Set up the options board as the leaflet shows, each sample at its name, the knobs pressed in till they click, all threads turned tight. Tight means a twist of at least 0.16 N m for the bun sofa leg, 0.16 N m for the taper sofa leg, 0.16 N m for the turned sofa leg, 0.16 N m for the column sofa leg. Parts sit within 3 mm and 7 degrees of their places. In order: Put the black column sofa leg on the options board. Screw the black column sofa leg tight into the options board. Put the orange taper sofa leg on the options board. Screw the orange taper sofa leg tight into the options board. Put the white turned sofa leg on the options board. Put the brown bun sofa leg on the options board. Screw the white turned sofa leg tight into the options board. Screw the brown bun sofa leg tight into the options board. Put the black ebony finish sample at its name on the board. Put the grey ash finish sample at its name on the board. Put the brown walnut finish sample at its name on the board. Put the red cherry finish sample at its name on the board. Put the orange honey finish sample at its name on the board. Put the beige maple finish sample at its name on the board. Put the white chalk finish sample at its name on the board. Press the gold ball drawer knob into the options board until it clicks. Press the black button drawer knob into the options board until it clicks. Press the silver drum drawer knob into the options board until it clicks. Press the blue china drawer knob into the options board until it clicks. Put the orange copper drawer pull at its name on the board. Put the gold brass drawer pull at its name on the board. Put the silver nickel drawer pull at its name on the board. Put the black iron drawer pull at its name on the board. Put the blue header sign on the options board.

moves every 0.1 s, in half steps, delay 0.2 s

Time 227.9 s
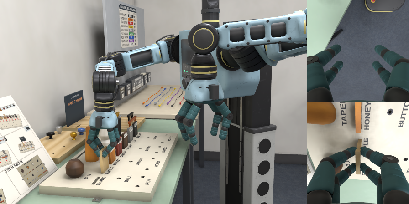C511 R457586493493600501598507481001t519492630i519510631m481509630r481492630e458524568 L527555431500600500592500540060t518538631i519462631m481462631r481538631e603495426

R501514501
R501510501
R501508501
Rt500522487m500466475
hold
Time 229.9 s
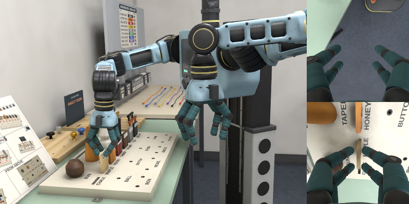C511 R457582494492600501598508481014t519485631i519515631m481515631r481485631e457522571 L527555431500600500592500540060t518538631i519462631m481462631r481538631e603495426

R501456619
R497464631
R495472639501502496500
R491480640
R488484640
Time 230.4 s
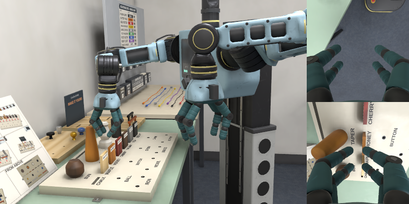C511 R457572518492600500598508481015t519484631i519516631m481516631r481484631e454519594 L527555431500600501592500540060t518538631i519462631m481462631r481538631e603495426

R484488641503500497500
R483492643
R483494643501500496500
R481498641
R478500641
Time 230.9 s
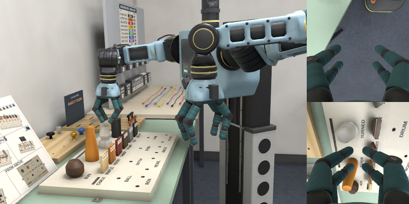C511 R454570545494600500598506480015t519484631i519516631m481516631r481484631e462517624 L527555431500600500592500540060t518538631i519462631m481462631r481538631e603495426

R477502640503500497500
R476502638501500496500
R473504638
R471506637
R470508638501502499500
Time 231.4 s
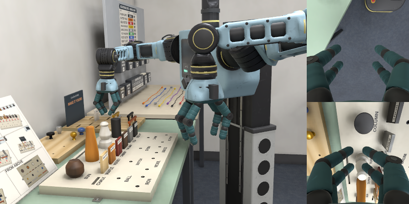C511 R448570577497600500598503480015t519484631i519516631m481516631r481484631e482512647 L527555431500600500592500540060t518538631i519462631m481462631r481538631e603495426

R469508637
R467508635501500499500e572486533
R467510635501500499500e562492523
R466512634
R463514634501500499500
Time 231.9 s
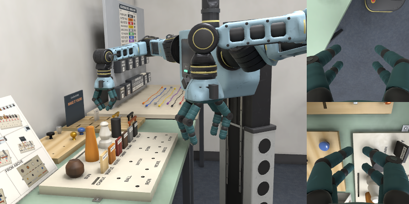C511 R442571604498600500598502480015t519484631i519516631m481516631r481484631e500508656 L527555431500600500592500540060t518538631i519462631m481462631r481538631e603495426

R462514632501500499500
R459514632
R457516631
R456518630503502500500
R453520627
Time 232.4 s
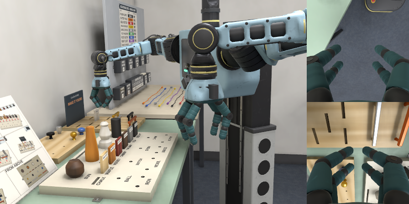C511 R433575633500600499598500480015t519484631i519516631m481516631r481484631e505507658 L527555431500600500592500540060t518538631i519462631m481462631r481538631e603495426

R453522621
R456522607
R461520589501500501500
R471518562
R481514538
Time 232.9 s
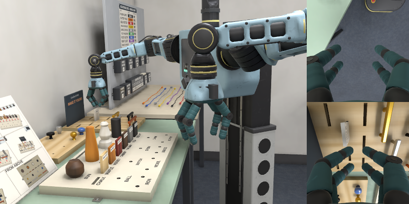C511 R423579659500600499598500479015t519484631i519516631m481516631r481484631e497509655 L527555431500600500592500540060t518538631i519462631m481462631r481538631e603495426

R490508518
hold
hold
hold
hold
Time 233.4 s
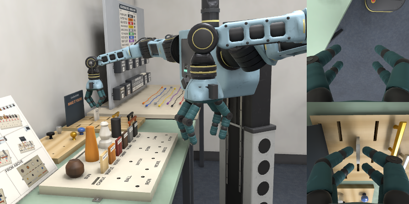C511 R420582666500600500598500479015t519484631i519516631m481516631r481484631e494510654 L527555431500600500592500540060t518538631i519462631m481462631r481538631e603495426

hold
R503500497
hold
hold
R501498499
hold
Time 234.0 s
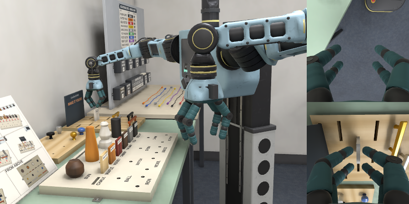C511 R420582665500600500598500479015t519484631i519516631m481516631r481484631e494510654 L527555431500600500592500540060t518538631i519462631m481462631r481538631e603495425

hold
R503508500
R504520499501500499500
R504532499
R503536500
R503532500
R503524500
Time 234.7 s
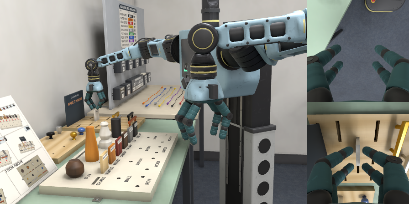C511 R420586665501600500598499479015t519484631i519516631m481516631r481484631e492511653 L527555431500600500592500540060t518538631i519462631m481462631r481538631e603495425

hold
hold
hold
hold
Rt500504500i500495500m500496500r500504500
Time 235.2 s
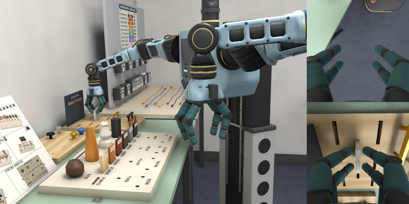C511 R420590665501600500598500479015t519484631i519516631m481516631r481484631e492512653 L527555431500600500592500540060t518538631i519462631m481462631r481538631e603495425

hold
Rt500504500i500495500r500504500
Rt500504500i500495500m500496500r500504500
Rt500504500i500495500m500496500r500504500
Rt500499500i500499500m500496500r500504500
Rt500505498i500491496m500493497r500507497
